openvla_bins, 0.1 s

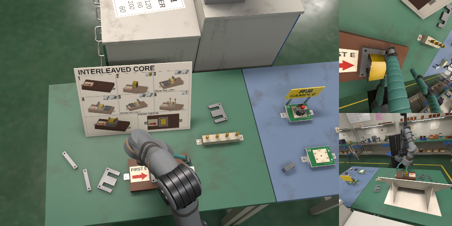R 22 201 1277, 38 36 85, 35 -91 23, 98. Base. Camera 2088, 5 -45 -89

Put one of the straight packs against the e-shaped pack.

127 129 129 128 128 128 172 128 128 128
